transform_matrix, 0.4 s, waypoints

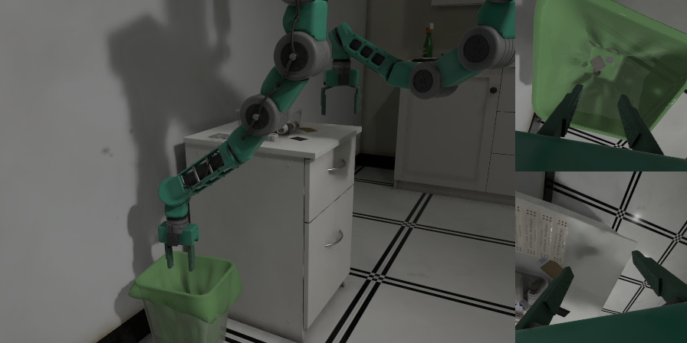R 475 26 710, 0 0 -100, 0 -100 0, 104. L 188 576 296, 0 0 -100, -35 -94 0, 60. Base. Camera -1016 415 962, 95 -6 -29, -7 -100 -2
right matrix: 1.000 0.000 0.000 0.475 0.000 -1.000 0.000 0.026 0.000 0.000 -1.000 0.710; gripper: 0.104
left matrix: 0.937 -0.348 0.003 0.188 -0.348 -0.937 0.001 0.576 0.003 -0.002 -1.000 0.296; gripper: 0.060
base: 0.000 0.000 0.000

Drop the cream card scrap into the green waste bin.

left matrix: 0.937 -0.348 0.003 0.188 -0.348 -0.937 0.001 0.576 0.003 -0.002 -1.000 0.310; gripper: 0.104
